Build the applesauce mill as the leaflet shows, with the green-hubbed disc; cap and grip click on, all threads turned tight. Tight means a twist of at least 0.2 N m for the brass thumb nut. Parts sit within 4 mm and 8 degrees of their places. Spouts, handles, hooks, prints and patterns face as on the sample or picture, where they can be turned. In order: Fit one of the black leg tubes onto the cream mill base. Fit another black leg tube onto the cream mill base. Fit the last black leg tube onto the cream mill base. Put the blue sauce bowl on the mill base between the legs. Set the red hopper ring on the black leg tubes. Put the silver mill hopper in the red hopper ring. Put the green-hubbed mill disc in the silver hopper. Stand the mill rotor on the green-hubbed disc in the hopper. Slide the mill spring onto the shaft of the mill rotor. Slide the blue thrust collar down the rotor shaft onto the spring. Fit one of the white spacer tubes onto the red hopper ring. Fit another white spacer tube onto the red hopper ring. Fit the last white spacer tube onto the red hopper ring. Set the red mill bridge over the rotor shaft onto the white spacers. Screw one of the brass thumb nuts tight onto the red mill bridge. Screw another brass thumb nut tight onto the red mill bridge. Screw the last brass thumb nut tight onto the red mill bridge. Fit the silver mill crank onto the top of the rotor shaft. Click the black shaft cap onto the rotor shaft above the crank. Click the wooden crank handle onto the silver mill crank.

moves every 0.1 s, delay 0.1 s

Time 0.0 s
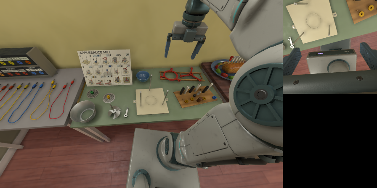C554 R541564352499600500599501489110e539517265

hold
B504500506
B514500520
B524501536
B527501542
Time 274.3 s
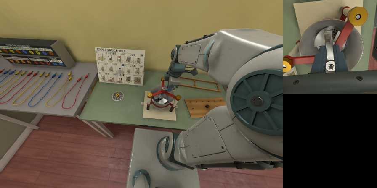C554 R540614343500600500490500400013e537517264

hold
hold
R500497500
R500493500
R501484500
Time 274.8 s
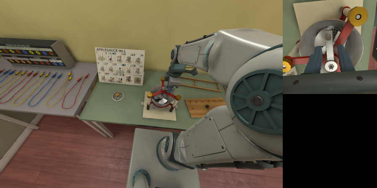C554 R539613343500600500490500400028e537517263

R502474500
R507471499500499500500
R515476499500496500500
R527490499499492500504
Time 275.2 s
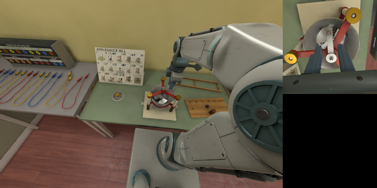C554 R541604343499600500491500400028e536517259

R538505499499489500500
R546517498500487500500
R549522498500486500500
R551523498500486500500
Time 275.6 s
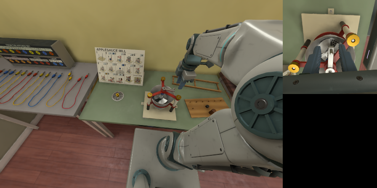C554 R557606342499600500507500400032e538517263

R551523498500486499500
R551523497500485499500
R551523497500485500500
R551523498500485500500
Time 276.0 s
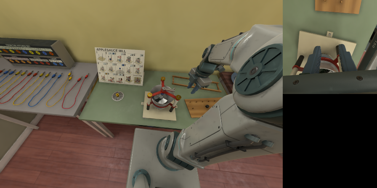C554 R578616342499600500528500404032e544517273

R551523498500486500500
R550523498501486499500
R551523499501485499500
R550525498500485499500e532511524
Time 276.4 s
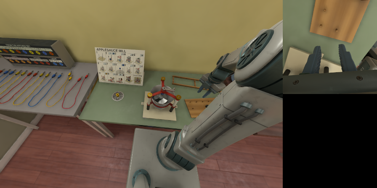C554 R599625341499600500546501411032e554520284

R548527498500486500500
R543533498500488500500
R536539498500490499500
R525542499500493499500
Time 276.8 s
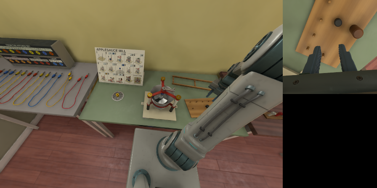C554 R616636340499600500561501421032e565524291

R515539500500496500500
R507530500500498500500
R502520500
R500511500
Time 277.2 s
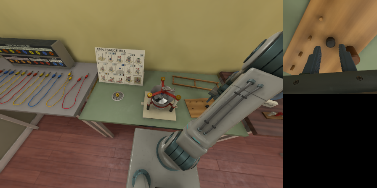C554 R623651340499600500566500425032e576531299

hold
hold
hold
hold
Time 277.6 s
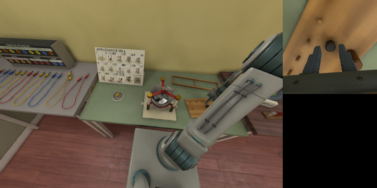C554 R623654340500600500566500425032e577532300

R499503499501500500500
R499506498
R499511498
R500513499
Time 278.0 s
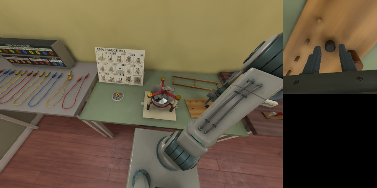C554 R623656340500600501566501425032e577532300

R500512500
R500508500
hold
hold
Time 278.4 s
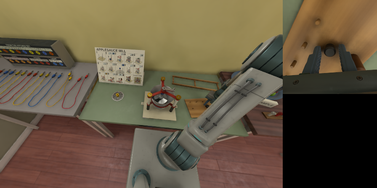C554 R623660339500600501566501425032e579534302

hold
R500500500500499500477
hold
hold
hold
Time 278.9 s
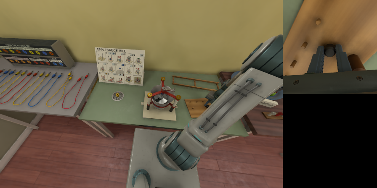C554 R623660339500600501567501426021e579534302

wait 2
R500495500
R500488500
R500476500
R499466500
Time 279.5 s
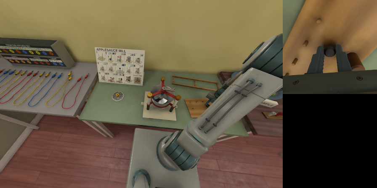C554 R623657339500600501567501426021e578533301

R498454500
R494447500
R486445501500501500500
R477448501
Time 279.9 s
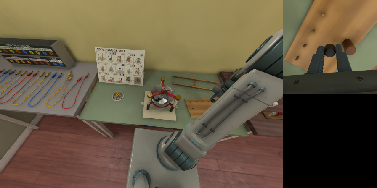C554 R622638340500600501567501426021e570527294

R467453502
R459460502
R452469502
R448476503500501500500
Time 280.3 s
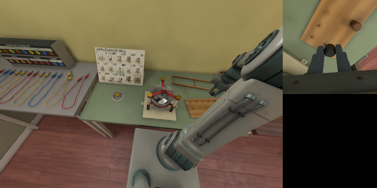C554 R607619340500600501566501425021e557520283

R445480503
R444482504
R444483504500501501500
R444483503
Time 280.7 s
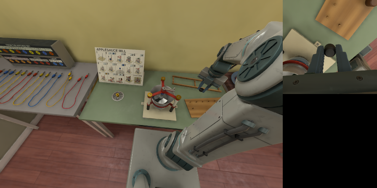C554 R582610342500600501565501424021e543517270

R444483503
R444483503
R444483504500501500500
R444483504
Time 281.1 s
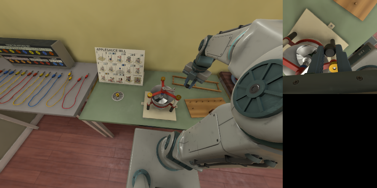C554 R559603343500600501565501424021e537517261

R446483503
R449485503499501501500
R457491502
R467499503
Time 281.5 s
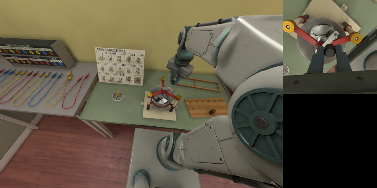C554 R540598344500600500564500423021e535517258

R482506501
R493509501
R499507500
hold
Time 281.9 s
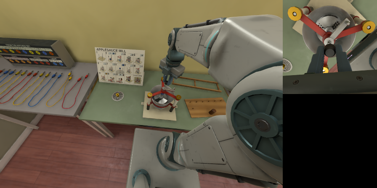C554 R533600344500600500564500423021e535517259

hold
R500500500
R500501500
R498505500
R497509499
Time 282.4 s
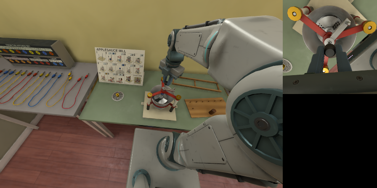C554 R533600344500600500564500423021e535517259

R497514499
R498516500
R499514500
R500512500
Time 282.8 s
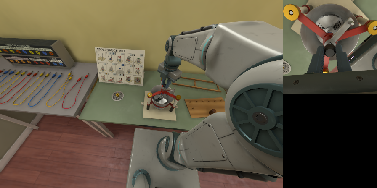C554 R532606344500600500564500423021e535517261

R500510500
R500510500
R500509500
R500510500
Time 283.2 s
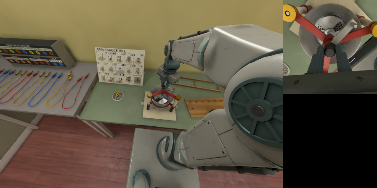C554 R532610344500600500564501423021e536517263

R500513500500500500500
R500513500
R500507500
R500503500
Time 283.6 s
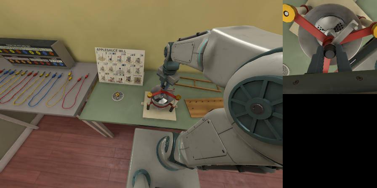C554 R532611344500600501564501423021e536517263

R500500500
R500496500
hold
hold
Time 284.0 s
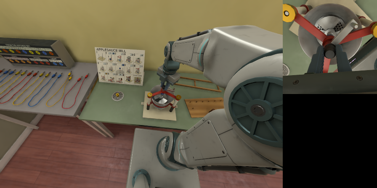C554 R532610344500600500564501423021e536517262

hold
R501501500
R501502500500500500510
R501502500499500500508
hold
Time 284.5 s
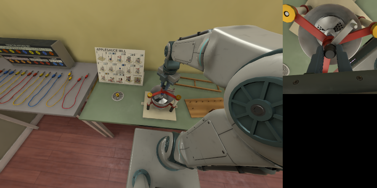C554 R532611344500600500564500423031e536517263

R500500500500500500500
hold
R500495499
R500490500
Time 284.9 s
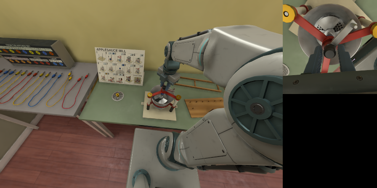C554 R532610344500600500564500423029e536517262

R500487500
R500489500
R500493500
hold
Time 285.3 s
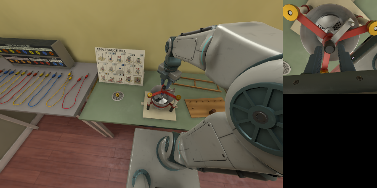C554 R532606344500600500564500423029e535517261

hold
R500500500500500500471
hold
hold
hold
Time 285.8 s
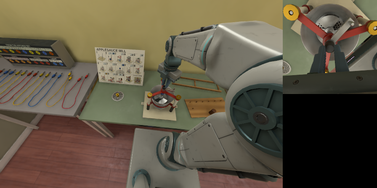C554 R532605344500600500564500423000e535517261

hold
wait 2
R500502500
R500504500
R500506500
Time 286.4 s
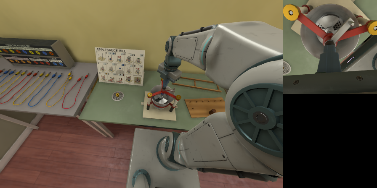C554 R532606344500600500564500423000e535517261

R500507500
R500509500
R500511500
R500513500
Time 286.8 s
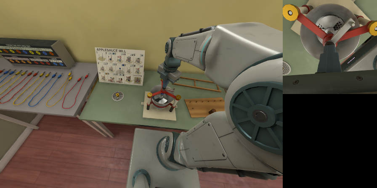C554 R532607344500600501564501423000e535517262

R500513500
R500509500
R500504500
R500499500
R500495500
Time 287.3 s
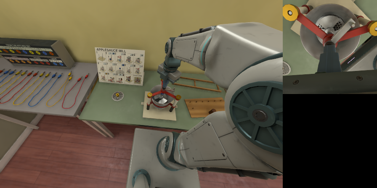C554 R532607344500600500564500423000e535517261

R500494500
hold
R501499500
hold
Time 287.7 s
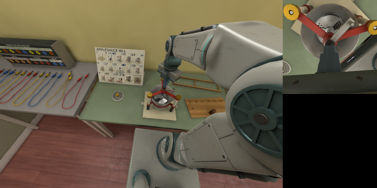C554 R532605344500600500564500423000e535517261

R500499500
R500495500
R501490499
R507484498
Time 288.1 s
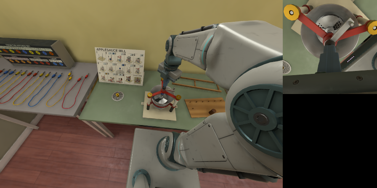C554 R532604344500600500564500423000e535517260

R515481497500499500540
R528490496500498500540
R538502493500498500540
R546512492500498500500
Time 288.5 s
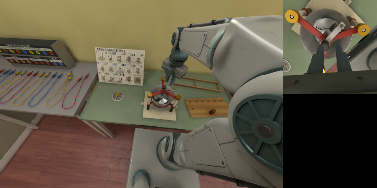C554 R540599343500600500565500424046e535517257

R550517490500497500500
R552519490500497500500
R552519490500497500500
R552518491500497500500
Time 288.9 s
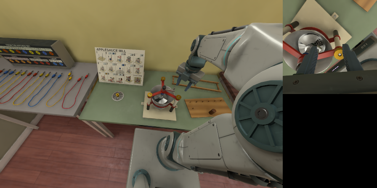C554 R558605339499600500568501426046e536517259

R552519490500497499500
R552519490499496499500
R551518490500496499500
R551518491500497500500
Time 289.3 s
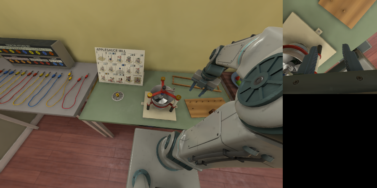C554 R579612335499600500571501430046e541517265

R551519491500497500500
R552519491500497500500
R552519491500497499500
R550521490500497499500
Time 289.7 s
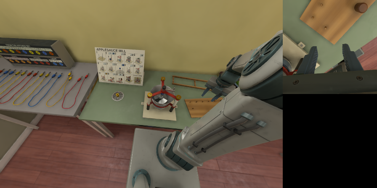C554 R600620332499600500574501433046e549518275

R547526491500497499500e532509522
R540533493
R532539494500498500500
R521539496
